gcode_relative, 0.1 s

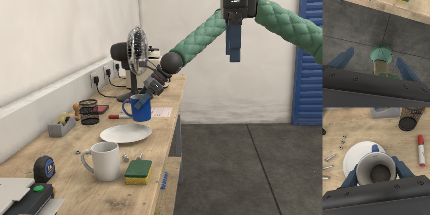R 916 -213 118, 67 20 -71, 28 -96 0, 79. L 586 266 364, 0 0 -100, 0 -100 0, 110. Camera 648 991 454, 14 -95 -28, -99 -13 -5

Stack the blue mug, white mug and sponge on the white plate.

T1 G91 G1 X1.8 Y10.6 Z-0.3 A0.1 B0.0 C0.6 S68.5
T2 G91 G1 X-0.8 Y0.9 Z0.1
